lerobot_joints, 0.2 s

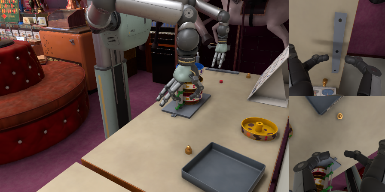R joints 117 40 -129 83 -72 23 -100, 594 -342 975, -2 -1 -100, -65 -76 2, 34, tips 0 -26 129, 23 102 129, 0 25 130, -23 102 129. L joints 107 73 -125 97 -70 2 24, 461 495 857, 1 0 -100, -2 100 0, 37, tips 0 28 129, 23 -103 129, 0 -27 130, -23 -100 131. Torso joints 728. Base. Camera 942 -1075 1385, -54 73 -43, 82 57 -6
{"right_j1.pos": 116.8, "right_j2.pos": 39.8, "right_j3.pos": -129.1, "right_j4.pos": 83.3, "right_j5.pos": -72.3, "right_j6.pos": 22.6, "right_j7.pos": -99.7, "right_grip.pos": 27, "right_thumb_x.pos": 0.0, "right_thumb_y.pos": -26.3, "right_thumb_z.pos": 129.3, "right_index_x.pos": 23.0, "right_index_y.pos": 102.2, "right_index_z.pos": 129.1, "right_middle_x.pos": 0.0, "right_middle_y.pos": 25.0, "right_middle_z.pos": 130.4, "right_ring_x.pos": -23.0, "right_ring_y.pos": 102.3, "right_ring_z.pos": 129.1, "left_j1.pos": 106.6, "left_j2.pos": 73.0, "left_j3.pos": -125.1, "left_j4.pos": 96.6, "left_j5.pos": -69.8, "left_j6.pos": 2.4, "left_j7.pos": 23.8, "left_grip.pos": 30, "left_thumb_x.pos": 0.0, "left_thumb_y.pos": 28.3, "left_thumb_z.pos": 128.6, "left_index_x.pos": 23.0, "left_index_y.pos": -103.0, "left_index_z.pos": 128.8, "left_middle_x.pos": 0.0, "left_middle_y.pos": -26.7, "left_middle_z.pos": 130.5, "left_ring_x.pos": -23.0, "left_ring_y.pos": -100.4, "left_ring_z.pos": 131.2, "t1.pos": 728.4, "forward.pos": 0.0, "left.pos": 0.0, "turn_left.pos": 0.0}

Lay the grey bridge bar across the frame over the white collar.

{"right_j1.pos": 116.8, "right_j2.pos": 39.7, "right_j3.pos": -129.1, "right_j4.pos": 83.2, "right_j5.pos": -72.3, "right_j6.pos": 22.6, "right_j7.pos": -99.7, "right_grip.pos": 27, "right_thumb_x.pos": 0.0, "right_thumb_y.pos": -26.2, "right_thumb_z.pos": 129.3, "right_index_x.pos": 23.0, "right_index_y.pos": 102.1, "right_index_z.pos": 129.3, "right_middle_x.pos": 0.0, "right_middle_y.pos": 25.1, "right_middle_z.pos": 130.7, "right_ring_x.pos": -23.0, "right_ring_y.pos": 102.4, "right_ring_z.pos": 129.0, "left_j1.pos": 104.2, "left_j2.pos": 72.1, "left_j3.pos": -125.4, "left_j4.pos": 95.3, "left_j5.pos": -67.3, "left_j6.pos": 2.1, "left_j7.pos": 23.5, "left_grip.pos": 34, "left_thumb_x.pos": 0.0, "left_thumb_y.pos": 31.3, "left_thumb_z.pos": 128.6, "left_index_x.pos": 23.0, "left_index_y.pos": -102.7, "left_index_z.pos": 128.9, "left_middle_x.pos": 0.0, "left_middle_y.pos": -29.7, "left_middle_z.pos": 130.5, "left_ring_x.pos": -23.0, "left_ring_y.pos": -102.9, "left_ring_z.pos": 128.7, "t1.pos": 728.3, "forward.pos": 0.0, "left.pos": 0.0, "turn_left.pos": 0.0}
